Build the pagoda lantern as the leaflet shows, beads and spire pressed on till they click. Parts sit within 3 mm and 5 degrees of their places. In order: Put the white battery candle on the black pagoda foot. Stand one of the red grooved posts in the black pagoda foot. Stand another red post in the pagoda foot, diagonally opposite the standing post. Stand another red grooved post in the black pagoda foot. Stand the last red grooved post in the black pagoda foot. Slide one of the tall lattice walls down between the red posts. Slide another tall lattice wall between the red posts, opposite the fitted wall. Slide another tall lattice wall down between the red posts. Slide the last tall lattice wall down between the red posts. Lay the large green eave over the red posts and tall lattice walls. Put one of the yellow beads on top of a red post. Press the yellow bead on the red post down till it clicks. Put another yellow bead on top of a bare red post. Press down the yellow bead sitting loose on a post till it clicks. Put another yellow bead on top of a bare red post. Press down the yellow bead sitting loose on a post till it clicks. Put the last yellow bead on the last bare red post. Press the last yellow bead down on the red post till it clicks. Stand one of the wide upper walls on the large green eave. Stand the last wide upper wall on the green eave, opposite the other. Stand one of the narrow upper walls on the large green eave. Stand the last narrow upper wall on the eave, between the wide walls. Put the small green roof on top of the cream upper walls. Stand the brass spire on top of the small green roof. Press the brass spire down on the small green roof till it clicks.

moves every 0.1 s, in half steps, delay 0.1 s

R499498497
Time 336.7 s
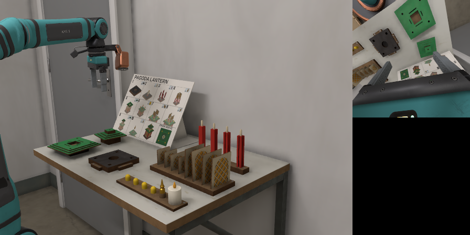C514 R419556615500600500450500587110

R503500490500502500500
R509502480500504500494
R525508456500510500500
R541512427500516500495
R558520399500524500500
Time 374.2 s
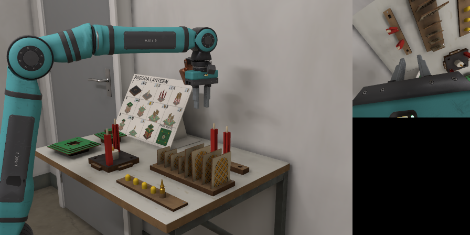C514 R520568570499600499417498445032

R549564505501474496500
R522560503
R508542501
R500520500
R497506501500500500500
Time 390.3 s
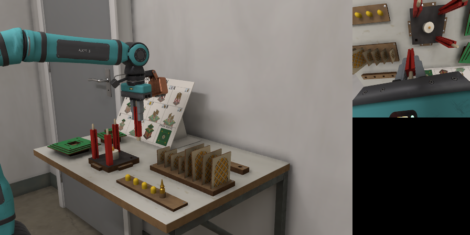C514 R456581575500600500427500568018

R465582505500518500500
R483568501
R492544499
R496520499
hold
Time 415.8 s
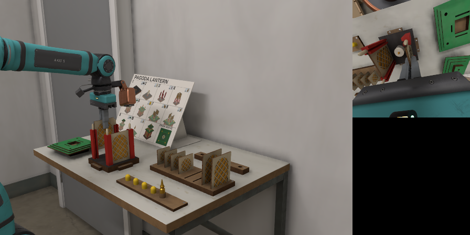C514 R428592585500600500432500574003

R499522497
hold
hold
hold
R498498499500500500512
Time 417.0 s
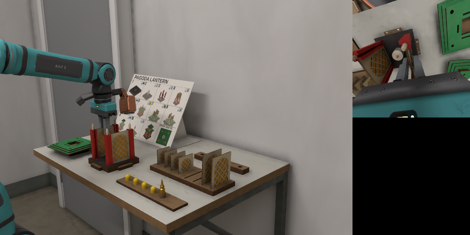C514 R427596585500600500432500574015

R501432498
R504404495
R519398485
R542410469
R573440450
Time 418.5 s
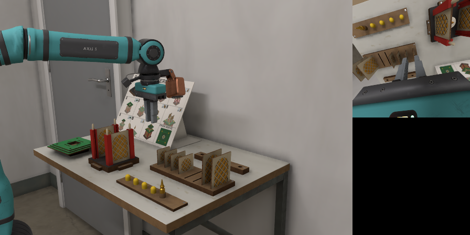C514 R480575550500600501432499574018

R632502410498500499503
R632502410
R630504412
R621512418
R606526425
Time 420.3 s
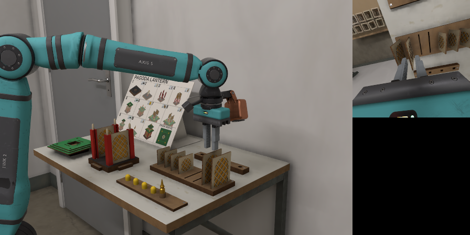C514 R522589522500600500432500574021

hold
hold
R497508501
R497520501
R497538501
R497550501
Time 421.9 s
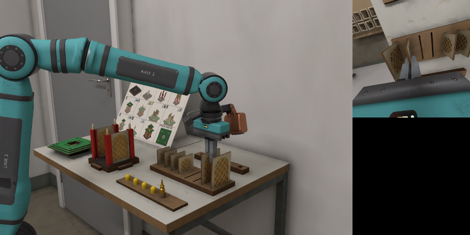C514 R522600522500600500432500574003

hold
hold
R497484501
R496468501
R493442502
R488422505502496501500
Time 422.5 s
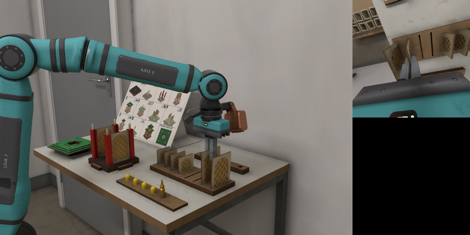C514 R521596522500600500432500574003

R470412515500486500500
R445414526500476500500
R413426541500462500500
R390442553500450500500
R375454560500442500500
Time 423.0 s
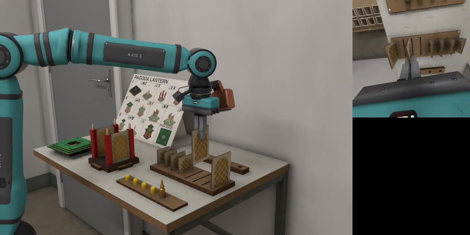C514 R512581527500600500421500562003

R370458563502440501500
R366458564502438501500
R366458562502438501500
R366458564502438501500
R366458564501438503500
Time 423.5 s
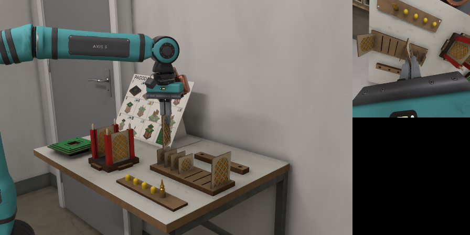C514 R484572540501600500402501521003

R366458564499438502500
R368458562499438502500
R368458562502438501500
R368460562501438503500
R368460564501438503500
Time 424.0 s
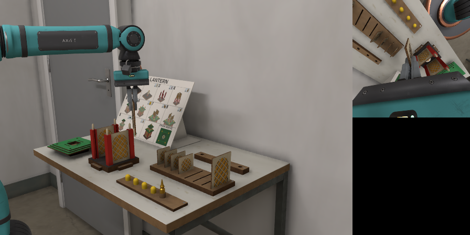C514 R454562555501600500404501471003

R368460562501440503500
R381464556502446501500
R396474548502452501500
R423498536501464503500
R448522525501476503500
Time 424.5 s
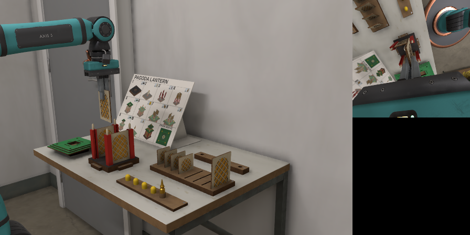C514 R430557567501600500422500437003

R472532514
R487528506
R495516503500498500500
hold
hold
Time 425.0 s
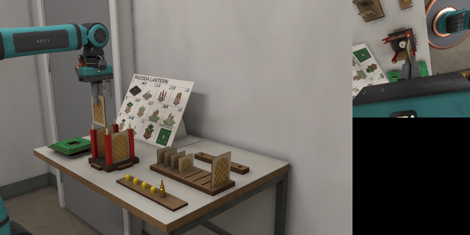C514 R426562569500600500426500433003

hold
hold
hold
R499498497
R499498496
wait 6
R498508499
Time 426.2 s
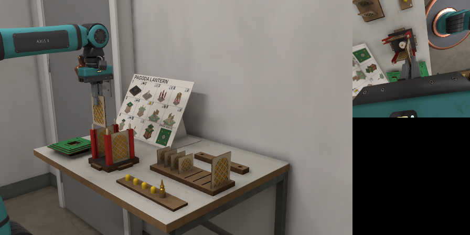C514 R427562568500600500426500433003

R498520499
R498530499
R498532499
R498528499
R498520499
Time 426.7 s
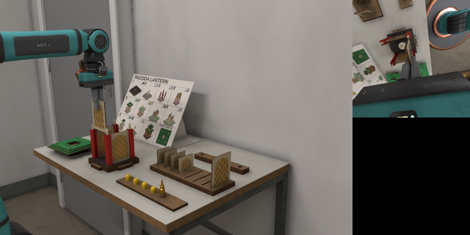C514 R427568569500600500426500433003

R496510499
hold
R498500499
hold
hold
R499510497
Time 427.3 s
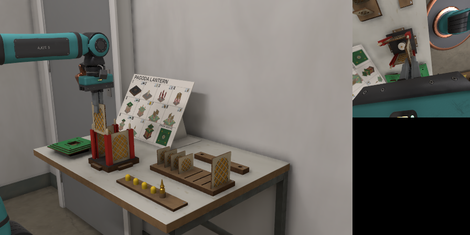C514 R427569569500600500426500433003

R499524497
R498550499
R498570499
R496586499
R497590497
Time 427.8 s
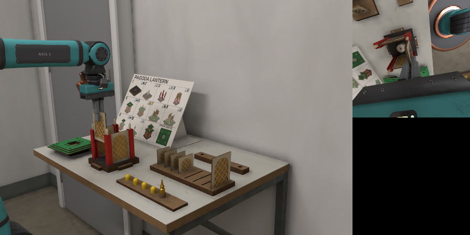C514 R427578569500600500426500433003

R496586499
R498574499
R498552499
R499532497
R499514497
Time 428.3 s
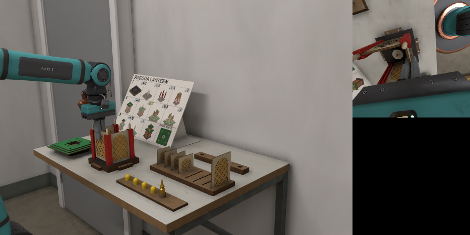C514 R426595569500600500426500433003

hold
hold
hold
R498498499500500500512
hold
hold
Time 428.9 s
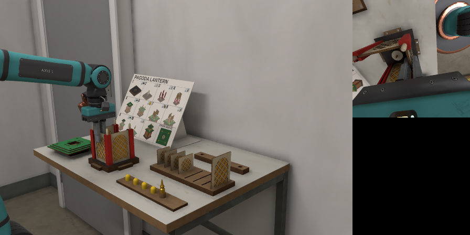C514 R426596568500600500426500433015

hold
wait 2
R498486499
R498468499
R498436499
R503412497500502500500
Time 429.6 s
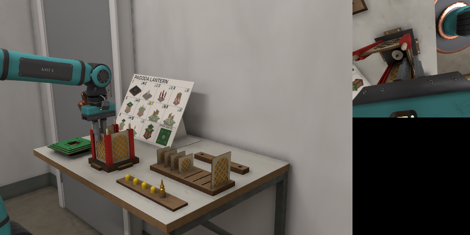C514 R426593569500600500426500433015

R514402490500508500500
R531410481500514500500
R559436467500526500500
R586462454500538500500
R610484441500550500500
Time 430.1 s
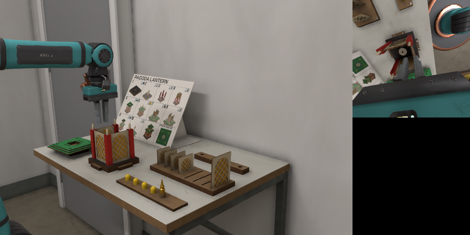C514 R431576566500600500421500438015

R623494433498556499503
R630500429498558499500
R633502428499558497500
R633504428499560497500
R633502428499560497500
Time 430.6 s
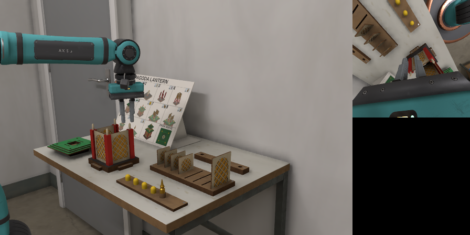C514 R459575551499600501403499477018

R633502428498560499500
R633502428498558499500
R633502428498558499500
R633502428499560497500
R632502429499560497500
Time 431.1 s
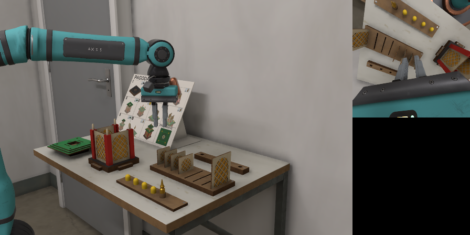C514 R485575538499600501401499516018

R632502429499560497503
R632504429498558499500
R630506431498558499500
R615516437498552499500
R597528447499544497500
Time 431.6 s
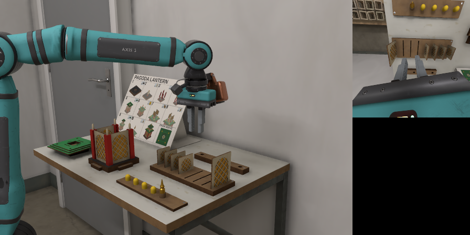C514 R516576521499600501420499560021

R567550463499530497500
R541564478499518497500
R518558491498510499500
R505538497
R500520500
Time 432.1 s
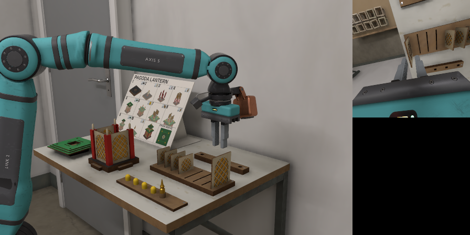C514 R528587515499600501433499574021

hold
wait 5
R497496501
R497496503
hold
hold
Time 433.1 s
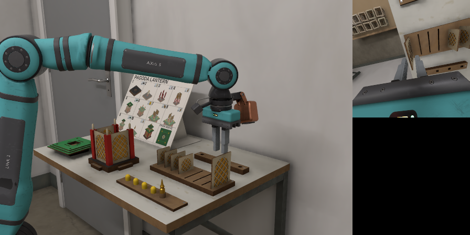C514 R528589515500600500433500574021

hold
R498506499
R498518499
R498538499
R497550501
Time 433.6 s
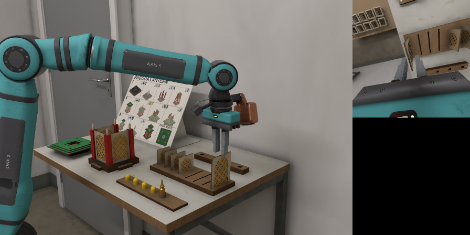C514 R528592515500600500433500574021

R496550501
R496536501
R496520501
hold
hold
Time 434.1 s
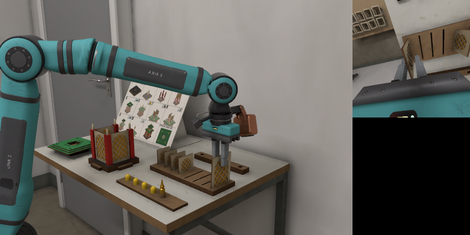C514 R528600515500600500433500574021

hold
R498496499500500500479
hold
hold
hold
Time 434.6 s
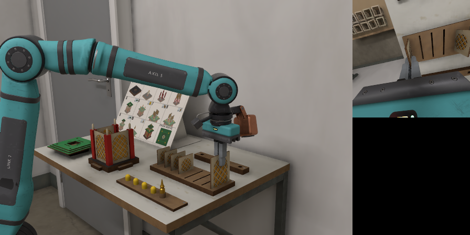C514 R528600515500600500433500574003

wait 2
R497484501
R497468503500500500500
R494440504500498500500
R489420509500494500500
R472410522500486500500
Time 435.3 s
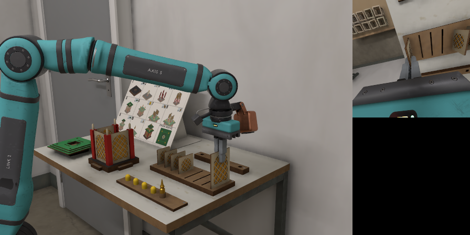C514 R528596515500600500433500574003

R449414540500474500500
R423430563500460500500
R401442579500450500500
R389454590500442500500
R384458593502440501500
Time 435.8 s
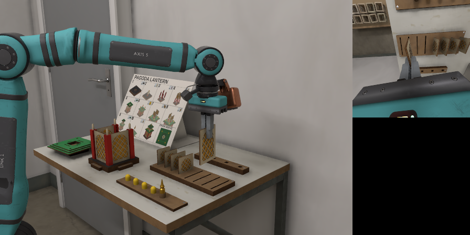C514 R517579525500600500419500558003

R383458594502438501500
R383460594502440501500
R385458595502438501500
R383460594501438503500
R383458594501438503500
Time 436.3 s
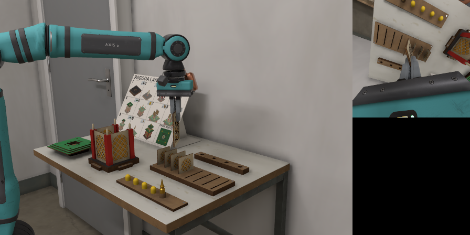C514 R493571545501600500401501517003

R383460594501440503500
R383458594502440501500
R383460594502440501500
R383458594502438501500
R386460593501440503500
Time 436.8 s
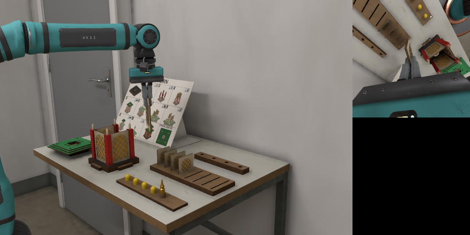C514 R466561567501600500405500467003

R394464586501444503500
R409474573501452503500
R431498556502464501500
R452522537502476501500
R474532521500486500500
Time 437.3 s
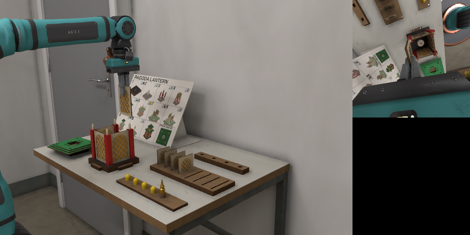C514 R447556582500600500422500437003

R489528509
R496516501
hold
hold
hold
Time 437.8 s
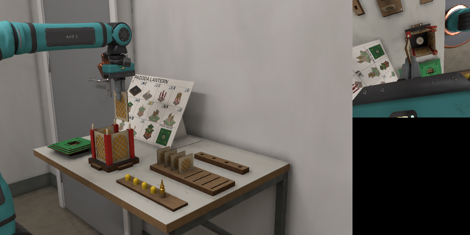C514 R444562585500600500426500433003

R500498500
hold
hold
hold
R499498496
hold
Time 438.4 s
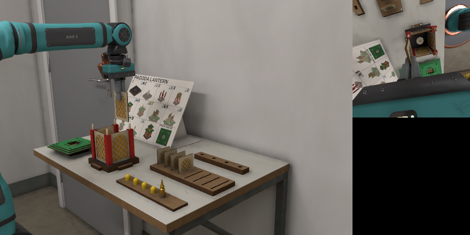C514 R444562585500600500426500433003

hold
hold
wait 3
R498510499
R497520501
R497530501
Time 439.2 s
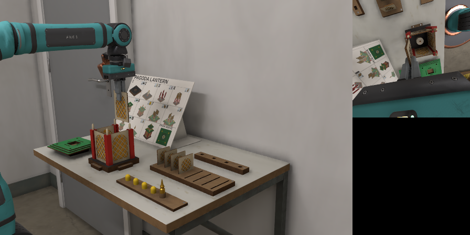C514 R444563585500600500426500433003

R498532499
R499528497
R499520497
R498510499
R498504499
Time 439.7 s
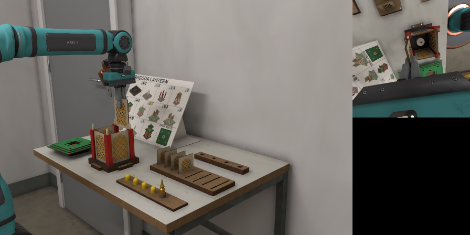C514 R444569585500600500426500433003

hold
hold
R499510497
R499524497
R499550497
R498570499
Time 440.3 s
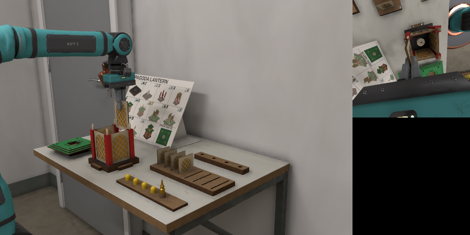C514 R444572585500600500426500433003

R498586499
R498590499
R499584497
R497574497
R497552497
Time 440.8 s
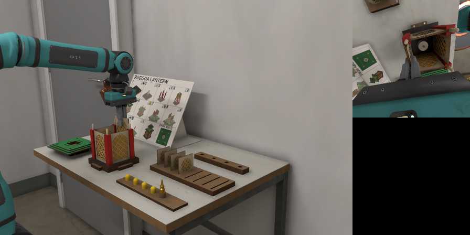C514 R444590585500600500426500433003

R498532499
R498514499
hold
hold
hold
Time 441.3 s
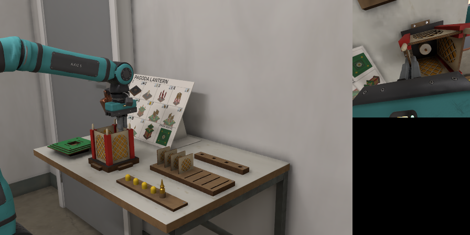C514 R444596585500600500426500433003

R499498497500500500512
hold
hold
hold
R500498500
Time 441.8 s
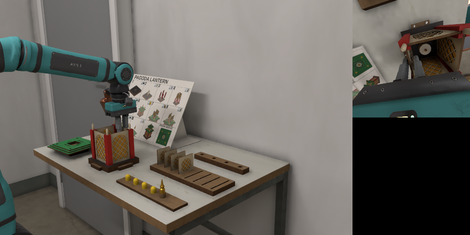C514 R444596584500600500426500433015

hold
hold
hold
hold
R498484499
R498466499
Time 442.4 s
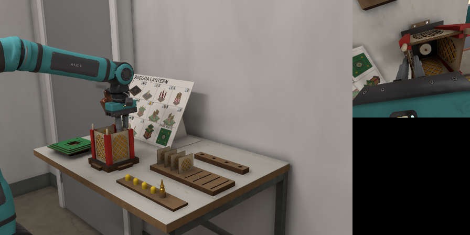C514 R444596585500600500426500433015

R496434499
R494410500500500500504
R478404503
R456418511500498500514
R424452521500496500500
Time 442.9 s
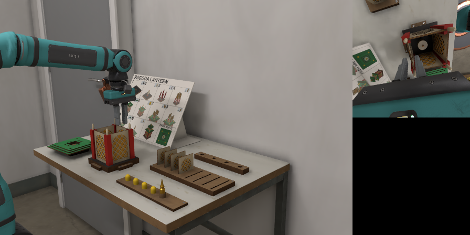C514 R442581585500600500426500433028

R394484529500494500510
R371508536500494500500
R359520538501494503511
R354526541501492503500
R354530541501492503510
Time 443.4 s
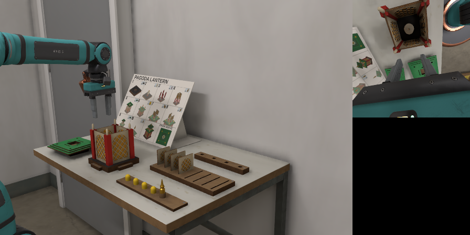C514 R419579592501600500429500430050

R354532541502492501500
R357538540502494501507
R369558535501494503500
R390582529
R422598521499496502500
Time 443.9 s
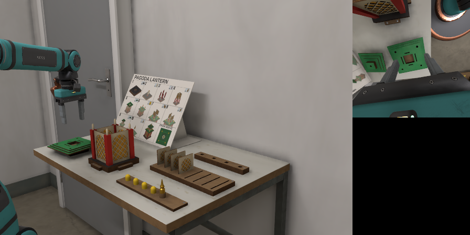C514 R389588601501600500433500426067

R452598512
R478578503
R492550499
R496524499
hold
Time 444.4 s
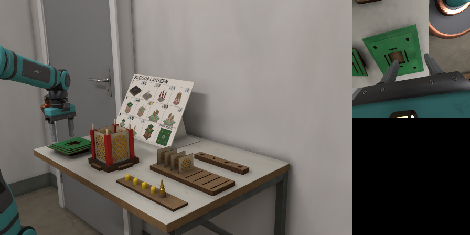C514 R381604603500600499434500425067

hold
hold
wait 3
R499514497
R497530497
R497544497
